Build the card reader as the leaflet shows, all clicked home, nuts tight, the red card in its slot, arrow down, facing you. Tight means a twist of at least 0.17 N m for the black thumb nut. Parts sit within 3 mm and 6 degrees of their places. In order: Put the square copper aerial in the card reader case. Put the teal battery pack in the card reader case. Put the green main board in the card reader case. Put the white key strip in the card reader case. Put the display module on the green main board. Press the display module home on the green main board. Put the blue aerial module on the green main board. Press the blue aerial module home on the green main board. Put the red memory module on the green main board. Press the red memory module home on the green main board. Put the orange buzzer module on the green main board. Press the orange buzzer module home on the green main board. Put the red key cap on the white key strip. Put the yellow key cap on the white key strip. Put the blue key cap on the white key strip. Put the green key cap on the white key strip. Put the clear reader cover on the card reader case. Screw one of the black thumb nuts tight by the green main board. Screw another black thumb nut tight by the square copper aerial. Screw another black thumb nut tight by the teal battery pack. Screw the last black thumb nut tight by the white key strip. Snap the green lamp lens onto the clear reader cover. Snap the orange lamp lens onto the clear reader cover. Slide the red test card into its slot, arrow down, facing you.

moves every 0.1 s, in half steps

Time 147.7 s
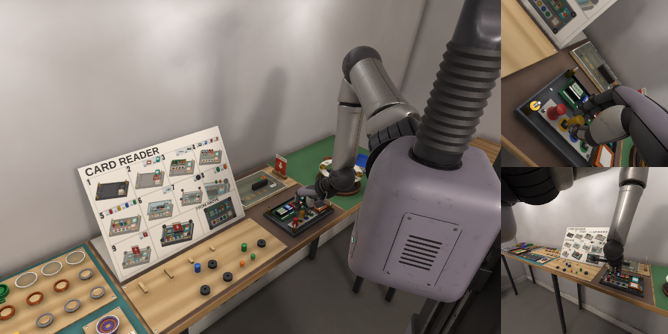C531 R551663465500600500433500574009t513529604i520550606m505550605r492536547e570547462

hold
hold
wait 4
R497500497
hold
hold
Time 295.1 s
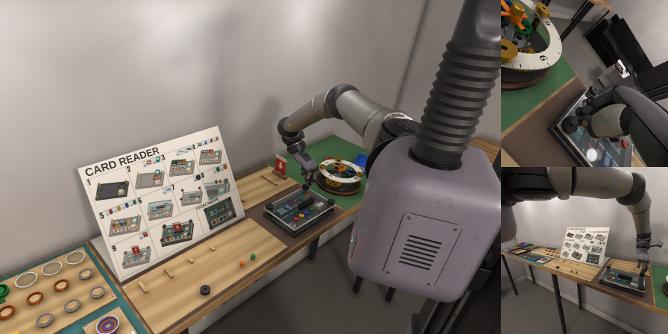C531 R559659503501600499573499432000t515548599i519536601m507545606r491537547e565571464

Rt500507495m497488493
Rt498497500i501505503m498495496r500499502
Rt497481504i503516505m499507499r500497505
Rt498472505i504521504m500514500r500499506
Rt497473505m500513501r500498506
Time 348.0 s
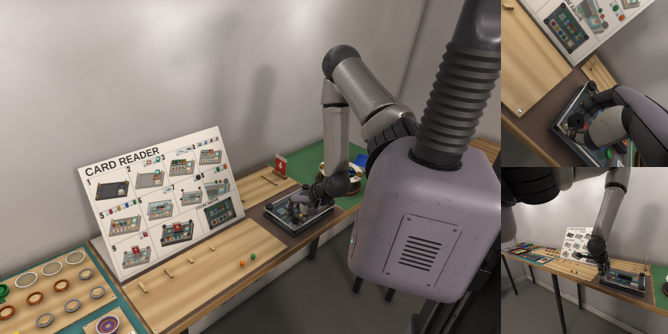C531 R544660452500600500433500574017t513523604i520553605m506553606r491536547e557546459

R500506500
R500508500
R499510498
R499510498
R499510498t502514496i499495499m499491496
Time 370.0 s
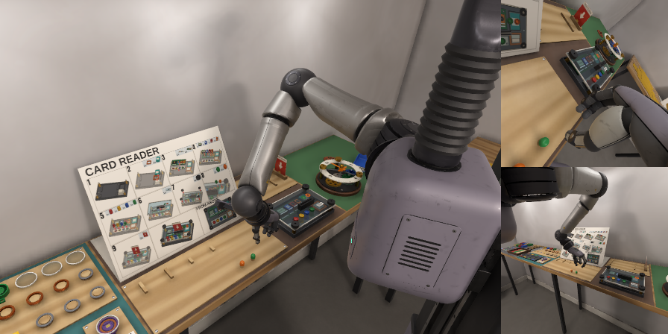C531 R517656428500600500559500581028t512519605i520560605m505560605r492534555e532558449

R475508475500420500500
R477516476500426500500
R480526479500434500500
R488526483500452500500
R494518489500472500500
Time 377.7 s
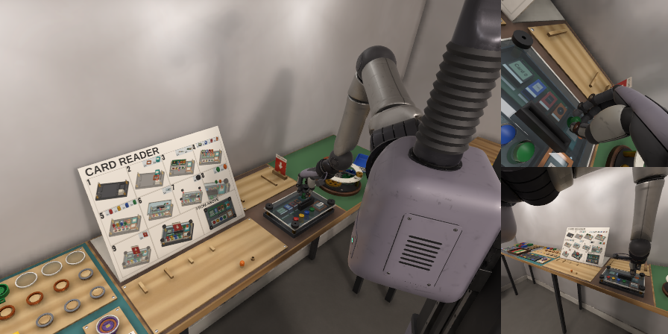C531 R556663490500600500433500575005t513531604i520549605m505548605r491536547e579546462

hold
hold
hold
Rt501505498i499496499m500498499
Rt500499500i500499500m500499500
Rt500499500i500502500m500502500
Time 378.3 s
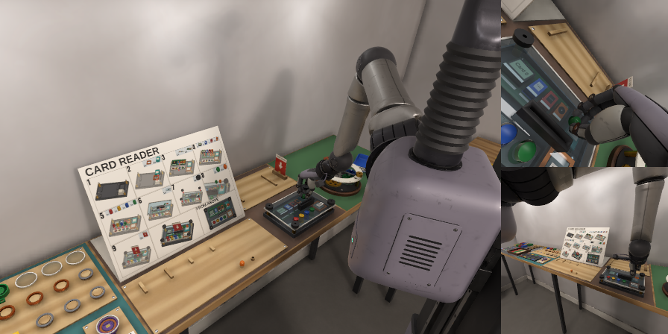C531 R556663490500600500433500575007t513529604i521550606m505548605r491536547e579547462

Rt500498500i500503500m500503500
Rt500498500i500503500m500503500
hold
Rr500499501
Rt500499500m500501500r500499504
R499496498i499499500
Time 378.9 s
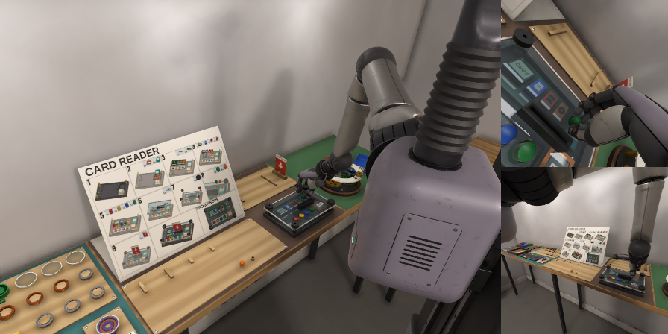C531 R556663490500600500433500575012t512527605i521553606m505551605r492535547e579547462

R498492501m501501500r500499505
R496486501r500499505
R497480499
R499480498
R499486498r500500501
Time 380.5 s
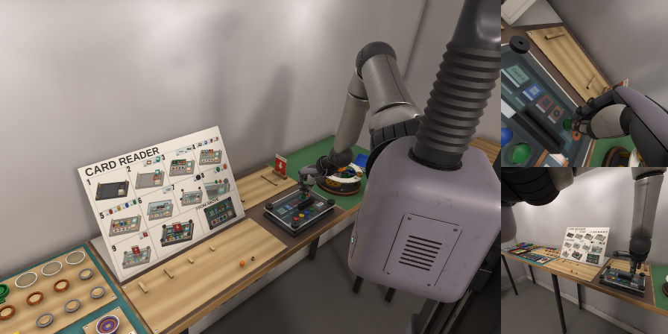C531 R556660490500600500433500575000t512535605i520543605m505543605r492534555e578543461

R499510498m499494497
R497512499t501504499i500497499m500498499r500500497
R497512499
R499514498t501506498i499496498m500498499r500500498
R499518498r500501498
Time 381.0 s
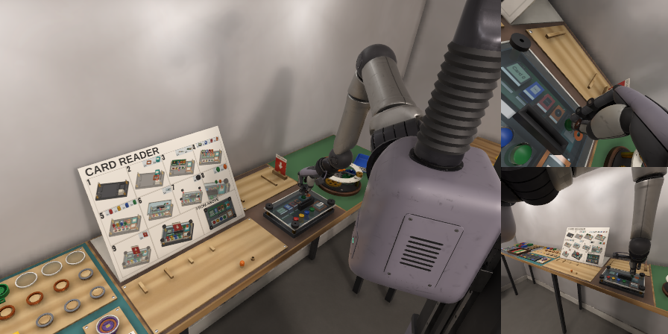C531 R556661490500600500433500575000t512535604i520541605m505541604r492534552e578545461

R499520498i499497499r500501499
R499520498
hold
R499520498
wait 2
R493496492t501506498i499499499m500500501r500500501
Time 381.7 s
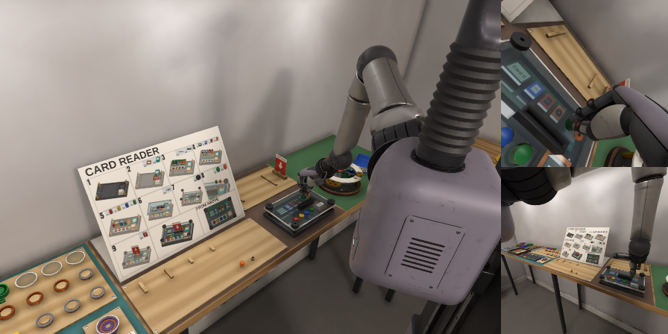C531 R556662490500600501433499575000t512535604i520541605m505541603r492535551e578546462

R483472480t501499499i500505500m500505501r500499502
R460462456498496501500t501491500i500512501m501511502r500499504
R438460434500490500500t500488501i501512501m500512501r500499504
R423472416500484500500t500490501i500509500
R416486412500480500500m500504500
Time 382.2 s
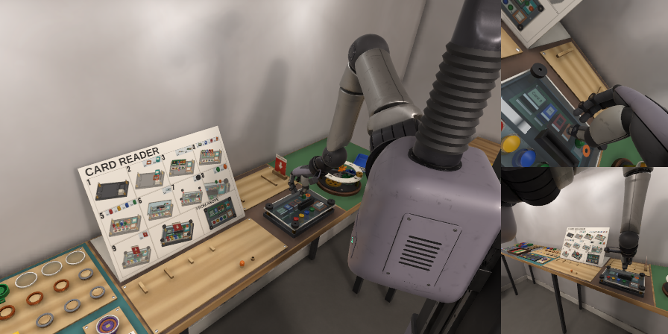C531 R546656481500600500430500571015t512526605i520553606m505553605r492533555e570539459

R413496411500476500500
R413500411500476500500i500501500
R412500409500476500500
R414498407498476501500
R420498400498476501500
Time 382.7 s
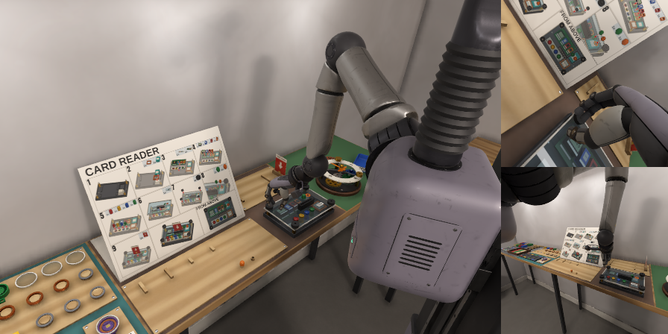C531 R528655462501600500419500558018t513524605i520554605m505554605r492533556e556538456

R429498395500476500500e433508476
R438500390501476502500
R445500388501476502500
R450500384498478501500
R452500383500478500500
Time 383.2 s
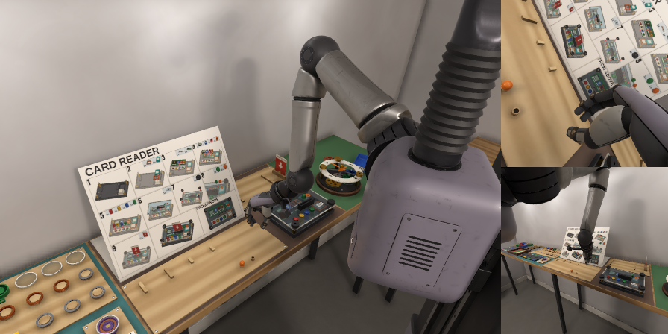C531 R514656438500600500410500543018t513524605i520554605m505554605r492533556e540541449

R454502389500478500500
R459508396500480500500
R467522420498486501500
R477532444
R488526470
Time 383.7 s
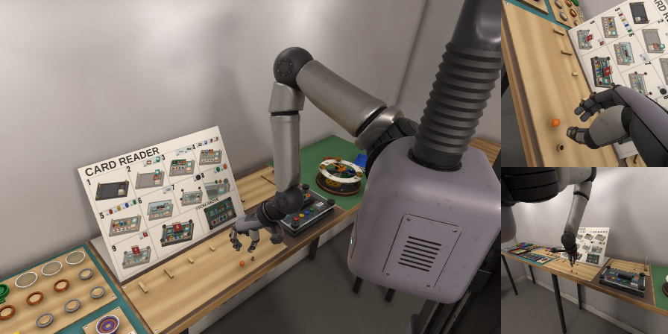C531 R506659418500600500405500531018t513524605i520554605m505554605r492534556e526546440

R495514485
hold
R501500497
hold
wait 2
R502498499
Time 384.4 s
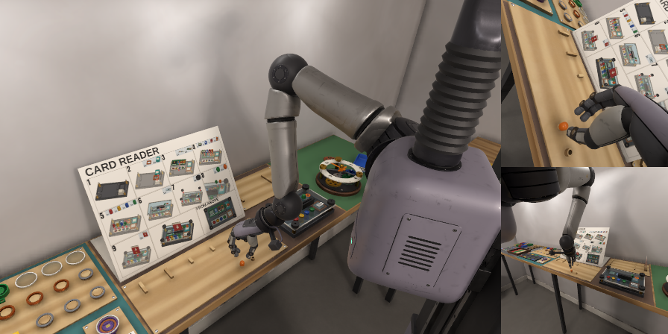C531 R505661417500600499405500531018t513524605i520554605m505554605r492534556e524548439

hold
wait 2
R502512499
R501522497
R501532497
R501532497
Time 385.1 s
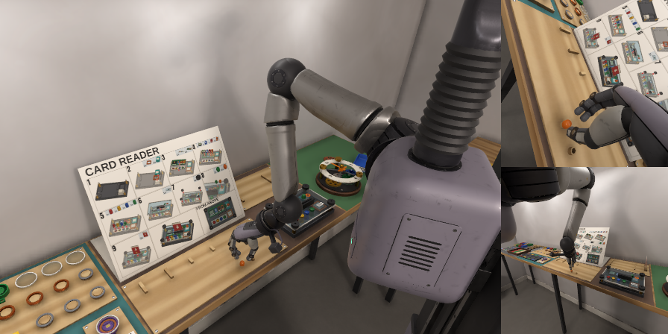C531 R505664417500600499405500531018t513524605i520554605m505554605r492534556e524552439

R501528497
R499522498
hold
hold
hold
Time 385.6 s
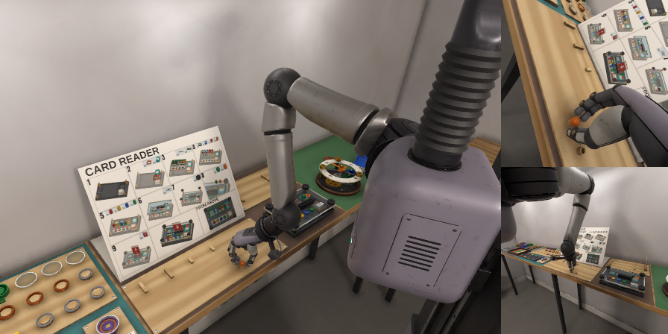C531 R505668417500600499405500531018t513524605i520554605m505554605r492534556e522556439

hold
Rt500506500i500495500m500495500
hold
Ri500495500m500495500
Rt500505500i500495500m500495500
Rt500501500i500499500m500495500
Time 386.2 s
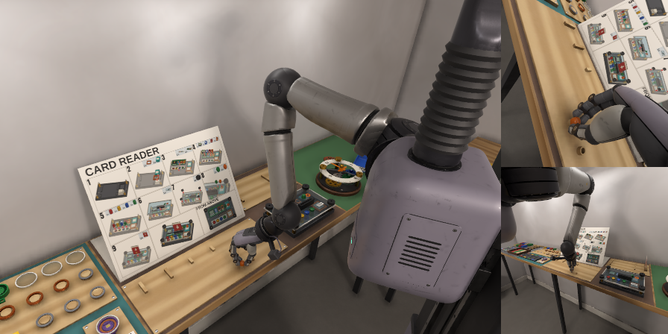C531 R505668417500600499405500531008t513529605i520550606m505549605r492534556e522556439

Rt500502500i500499500m500499500
Rt501507498i499497499m500499499r500500499
Rt501512496i499495498m500497498r500500498
R501492497t501510496r500500497
R501474497t501510497i499494498m500495498
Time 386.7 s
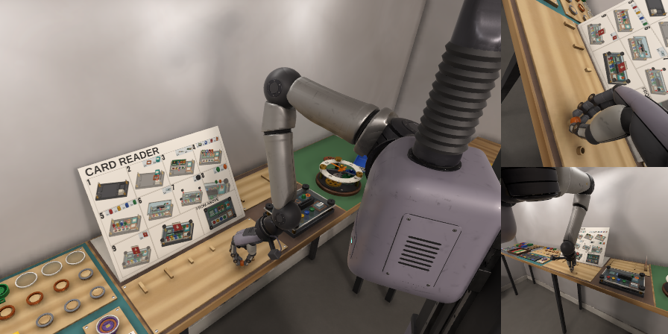C531 R505668417500600499405500531006t513531605i520549605m506548605r492534554e522556439

R504452505r500500498
R511432513r500500498
R527430535m499495498r500500498e555428526
R547446564503504501500t501510497r500500498e574440545
R564468590502506499500r500500498
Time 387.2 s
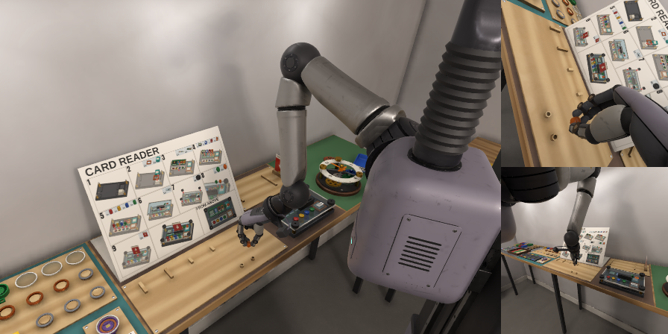C531 R511655425500600500405500532005t513530605i521549606m505547605r492534550e531543443

R575486603500508500500t501511497i498493498r500500498
R578494607500508500500t501512496r500501498
R580498606500508500500m500495498
R580500606502508499500r500501499
R580500606502508499500i498492497r500501499
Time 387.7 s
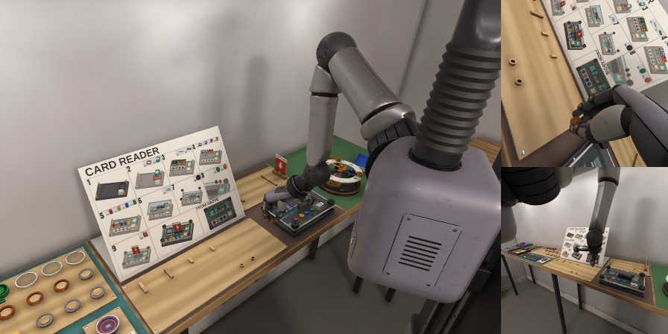C531 R527654448499600500407499537005t512531605i520549606m505547605r492535548e552538454

R579500609502508499500
R579498609500508500500
R579498609500508500500
R580498606501508497500
R578500607501506497500
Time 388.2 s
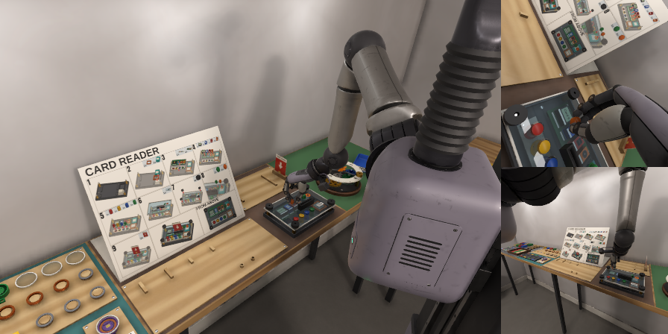C531 R545654472500600500410500543005t512531605i520549606m505547605r492535547e568537458

R578500607502506499500
R574504600502506499500
R566512590502506499500
R550524568
R531534542
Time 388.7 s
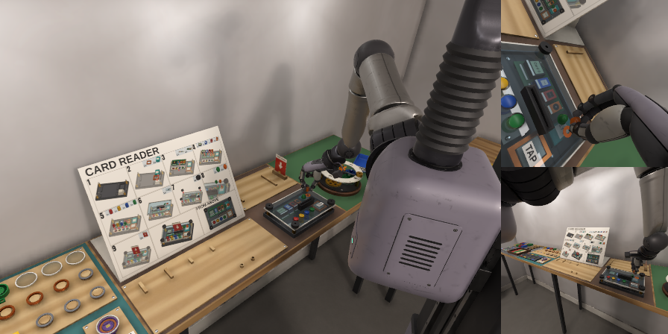C531 R559657492500600500411500546005t512531605i520549606m505547605r492535547e576542460

R515532520
R504520507
R501508502500500500500
R497500499
hold
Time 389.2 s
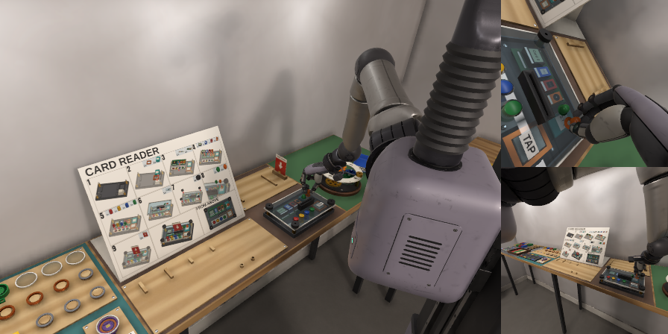C531 R560661494500600500411500546005t512531605i520549606m505547605r492535547e578547462

R499498498
hold
R499500498
R499502496
R499506496
R499508498
R499510498
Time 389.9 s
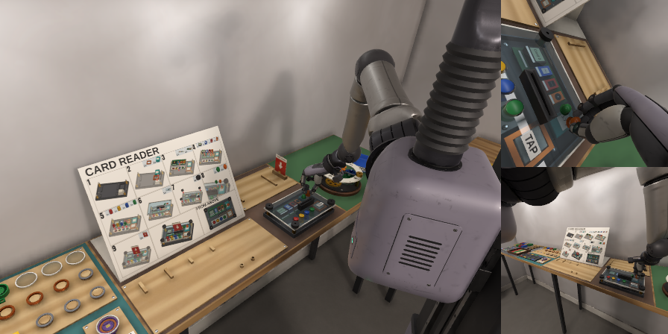C531 R560662494500600500411500546005t512531605i520549606m505547605r492535547e578548462

R499508498
hold
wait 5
R497500497
Re506500500
hold
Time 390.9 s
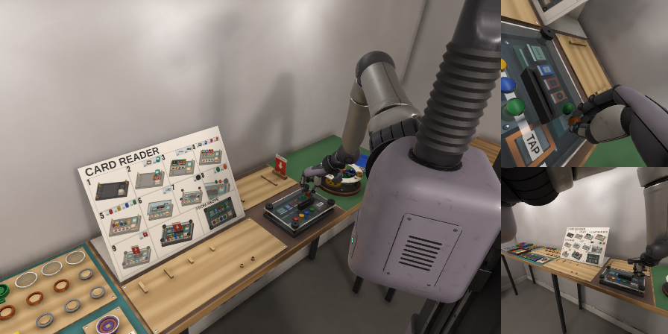C531 R560663494500600500411500546005t512531605i520549606m505547605r492535547e579549463

hold
hold
R499498498t501509497i499494498m500496498r500501499
Rt500503499i500498499m500499499r500501500
Rt500499500i500501500m500501500r500499500
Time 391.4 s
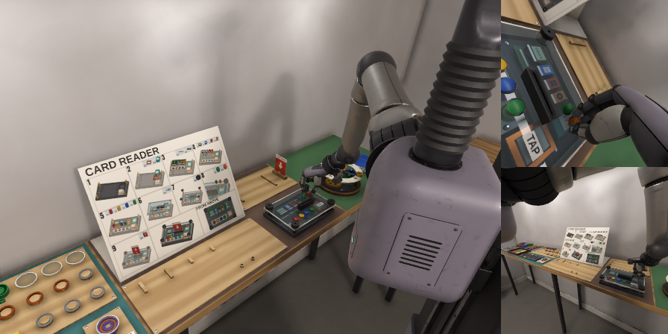C531 R560663494500600500411500546006t512530605i520549606m505547605r492536547e580549463

Rt500498500i500502500m500502500r500499501
Rt500497500i499504500m500504500
Rt500497500
Rm500503500
Rr500499503
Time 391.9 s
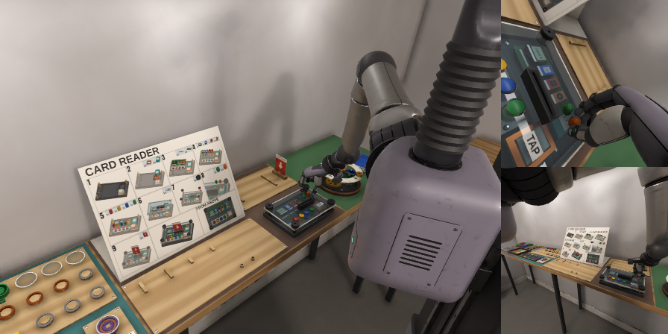C531 R560663493500600500411500546014t512526605i519553606m505552605r492535548e580549463

Ri501499500r500499505
R497494499t501500500
R497488499r500500504
R497482499r500500503
R499478498
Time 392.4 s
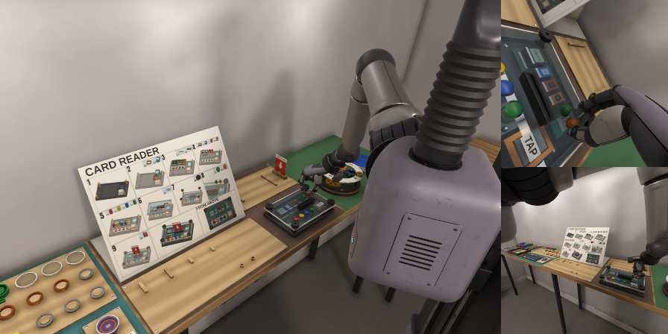C531 R560661494500600500411500546014t513526605i520552606m505552605r492534554e579548462

R499482498t500501500
Rr500500501
hold
hold
Rt500505500i500495500m500496500
Rt500506500i500494500m500495500
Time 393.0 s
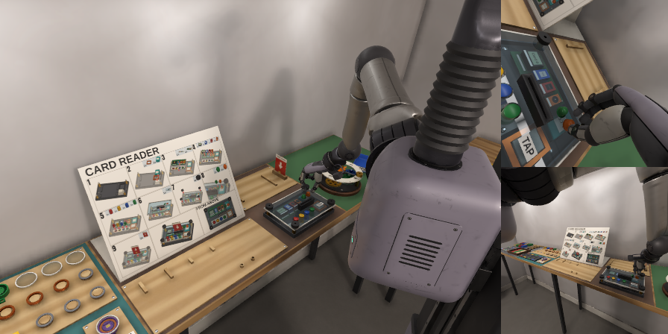C531 R560660494500600500411500546011t513527605i520551606m505551605r492534556e578546462

Rt500506500i500494500m500495500
Rt500506500i500493500m500495500
Rt500505500m500495500
R497504499t500502499i499497499m500499500
R499508498t500507497i498495498m500497498r500500499
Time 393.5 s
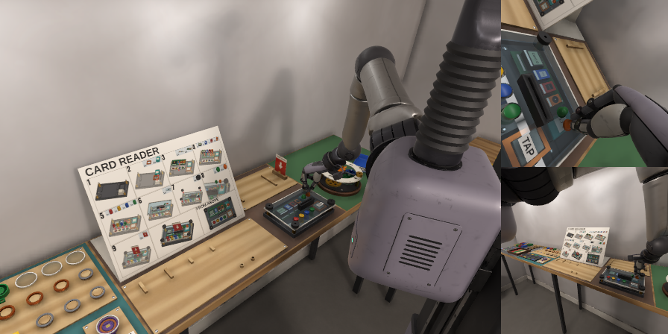C531 R560660494500600500411500546000t513535605i520543606m505544605r492534556e578546462

R499512498t501512496i498494498m500495498r500500498
R499512498t501513496i498494498m500494498r500500497
R499514498t501505499i499497499m500498500
R499516498t501508497i499496498m500498499r500500498
R499520498r500500498
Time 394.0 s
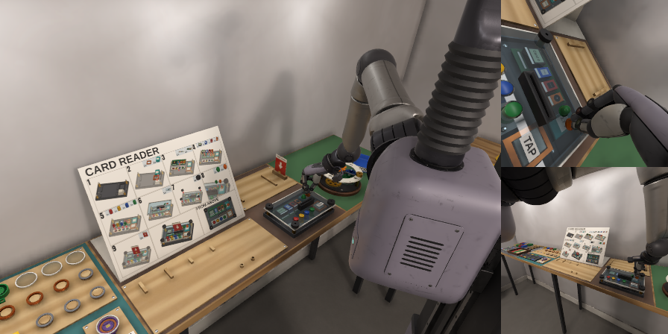C531 R560661494500600501411499546000t512536605i520542605m505541604r492534552e579548462

R499522498r500501498
hold
hold
hold
R499492498t501507498i499497499m500500501r500500501
R497462499t501500499i500503500m500505501r500499503e485462488
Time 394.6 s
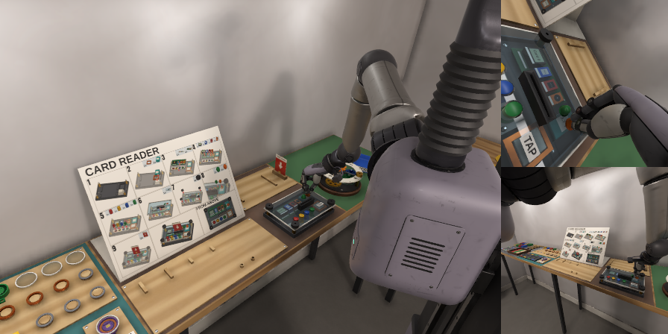C531 R560662494500600501411499546000t512536604i520542605m505542603r492535551e579548462

R494426506t500492500i501508500m500509501r500499504
R487398517t500489500i501510500m500509500r500499504
R475410540502510499500i500508500m500507501
R462440563500522500500
R460472568500542500500
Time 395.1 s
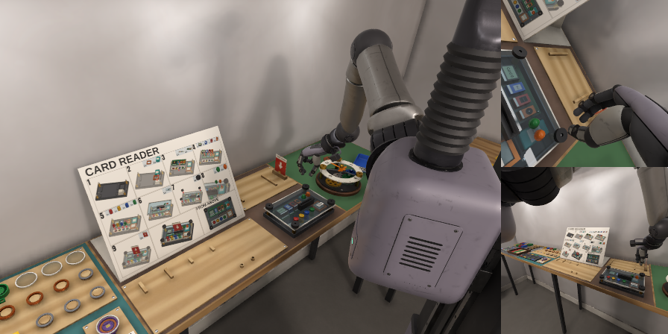C531 R556646500500600501414500551013t513526604i520552605m505552605r492534555e571536458

R465488560500560500500
R471494546500574500500
R477496537500580500500
R478498535500580500500
R477500537500580500500
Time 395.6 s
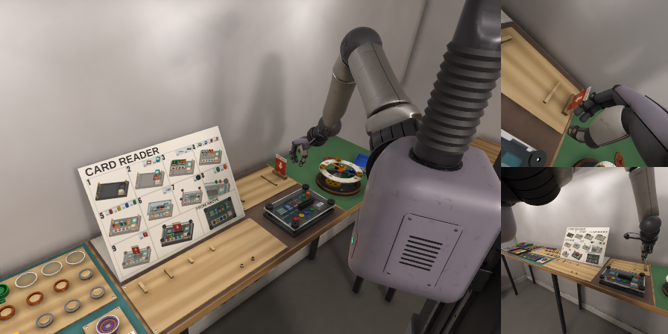C531 R550644511500600500451500587014t513526604i520553605m505553605r492534555e564536456

R475500540502580499500
R475500540502580499500
R477498537502580499500
R477498537500580500500
R477498537501580502500
